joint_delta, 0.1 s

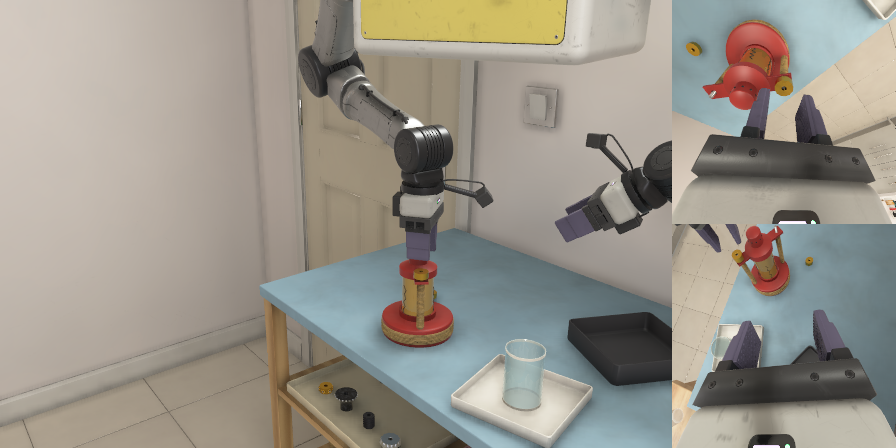R joints 20 36 -68 112 74 -46 125, 278 -4 239, -17 80 -58, 98 21 0, 66. L joints 44 46 -123 134 17 -76 -139, 129 191 189, 1 0 -100, -93 -37 -1, 35. Torso joints 666. Base. Camera -713 -417 598, 68 65 -33, 69 -73 -3

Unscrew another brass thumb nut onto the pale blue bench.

L490492500470495520501500 B500500500
